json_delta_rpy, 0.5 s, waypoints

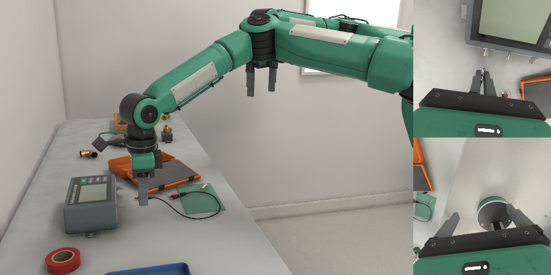R 570 101 237, 0 0 -100, 0 -100 0, 110. L 560 606 50, 1 1 -100, 80 -60 1, 8. Camera -86 1134 441, 62 -73 -28, -76 -65 0

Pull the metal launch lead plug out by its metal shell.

{"right": {"position": {"x": 0.3, "y": 1.2, "z": -0.3}}, "left": {"position": {"x": 11.5, "y": -64.0, "z": 189.5}, "rotation": {"roll": 0.1, "pitch": 0.3, "yaw": -30.8}, "grip": 0.00}}
